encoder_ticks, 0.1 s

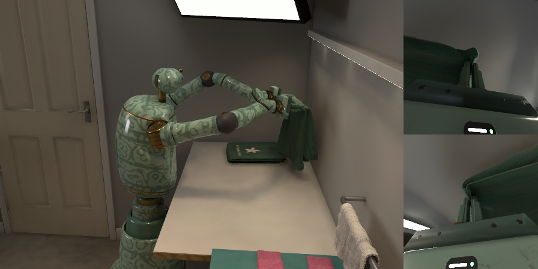R joints 119 24 -101 76 42 -43 1, 779 -86 1207, 96 24 -14, -14 0 -99, 6. L joints 138 -3 -143 64 74 -65 32, 781 119 1210, 94 32 -13, 14 -2 99, 6. Torso joints 260. Base. Camera 154 -1860 1708, 7 94 -33, 100 -8 -1
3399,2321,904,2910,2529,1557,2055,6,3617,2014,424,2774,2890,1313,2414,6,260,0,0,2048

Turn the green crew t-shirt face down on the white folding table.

3398,2326,905,2913,2525,1558,2056,4,3617,2010,425,2772,2892,1310,2415,5,260,6,44,2073
